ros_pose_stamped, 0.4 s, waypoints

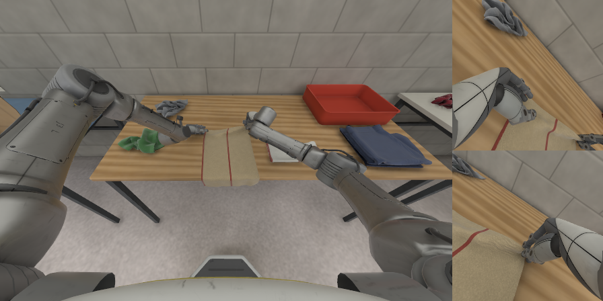R 825 -126 37, 16 12 -98, 98 7 17, 0, tips 19 52 133, 26 60 137, 5 44 132, -11 51 131. L 793 126 51, 35 -87 -35, -78 -47 40, 26, tips 15 -29 134, 25 -70 136, 7 -72 135, -11 -71 131. Base. Head 0 49. Camera 136 0 621, 66 0 -75, 0 -100 0
right_pose: {position: {x: 0.8250, y: -0.1260, z: 0.0368}, orientation: {x: 0.675, y: 0.731, z: 0.099, w: 0.019}}
right_gripper: {position: 0.0000}
right_thumb: {thumb_x: 0.0189, thumb_y: 0.0520, thumb_z: 0.1330}
right_index: {index_x: 0.0265, index_y: 0.0595, index_z: 0.1372}
right_middle: {middle_x: 0.0048, middle_y: 0.0436, middle_z: 0.1317}
right_ring: {ring_x: -0.0114, ring_y: 0.0513, ring_z: 0.1311}
left_pose: {position: {x: 0.7928, y: 0.1262, z: 0.0514}, orientation: {x: 0.764, y: -0.298, z: 0.391, w: 0.417}}
left_gripper: {position: 0.0261}
left_thumb: {thumb_x: 0.0150, thumb_y: -0.0288, thumb_z: 0.1343}
left_index: {index_x: 0.0246, index_y: -0.0703, index_z: 0.1357}
left_middle: {middle_x: 0.0068, middle_y: -0.0719, middle_z: 0.1354}
left_ring: {ring_x: -0.0113, ring_y: -0.0710, ring_z: 0.1313}
base: {forward: 0.0000, left: 0.0000, turn_left: 0.000}
head: {pan: 0.001, tilt: 0.848}

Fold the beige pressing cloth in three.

right_pose: {position: {x: 0.8251, y: -0.1262, z: 0.0368}, orientation: {x: 0.675, y: 0.731, z: 0.099, w: 0.019}}
right_gripper: {position: 0.0005}
right_thumb: {thumb_x: 0.0226, thumb_y: 0.0816, thumb_z: 0.1165}
right_index: {index_x: 0.0188, index_y: 0.0331, index_z: 0.1250}
right_middle: {middle_x: 0.0055, middle_y: 0.0410, middle_z: 0.1301}
right_ring: {ring_x: -0.0113, ring_y: 0.0521, ring_z: 0.1312}
left_pose: {position: {x: 0.7965, y: 0.1367, z: 0.0542}, orientation: {x: 0.764, y: -0.298, z: 0.391, w: 0.417}}
left_gripper: {position: 0.0339}
left_thumb: {thumb_x: 0.0142, thumb_y: -0.0242, thumb_z: 0.1342}
left_index: {index_x: 0.0246, index_y: -0.0771, index_z: 0.1357}
left_middle: {middle_x: 0.0067, middle_y: -0.0774, middle_z: 0.1353}
left_ring: {ring_x: -0.0113, ring_y: -0.0777, ring_z: 0.1313}
base: {forward: 0.0000, left: 0.0001, turn_left: 0.000}
